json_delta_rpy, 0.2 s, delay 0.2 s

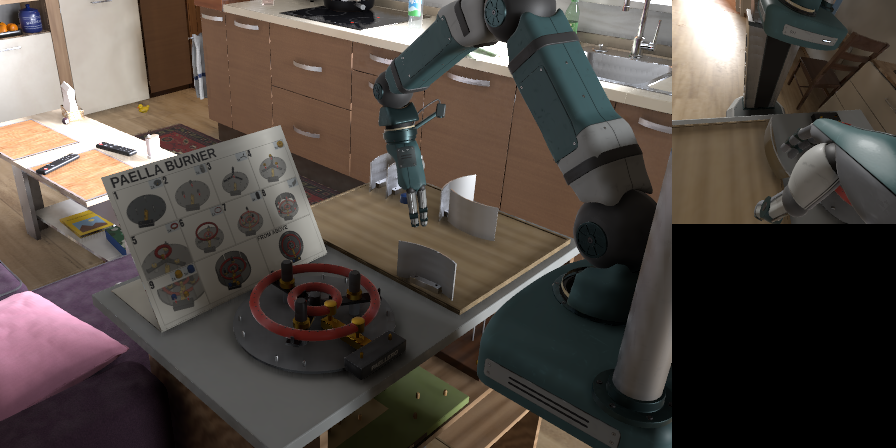R 512 -146 166, 11 -38 -92, -68 65 -35, 73, tips 15 3 125, 21 92 126, 4 91 125. Base. Camera -238 819 751, 63 -62 -46, -70 -72 1

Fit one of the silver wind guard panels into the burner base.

{"arm": {"position": {"x": 5.4, "y": -43.7, "z": 0.1}, "rotation": {"roll": -2.5, "pitch": -3.7, "yaw": -9.4}, "grip": 0.62, "thumb": {"thumb_x": 0.1, "thumb_y": 2.6, "thumb_z": 0.0}, "index": {"index_x": 0.0, "index_y": -1.5, "index_z": 0.0}, "middle": {"middle_x": 0.0, "middle_y": 1.5, "middle_z": 0.0}}}
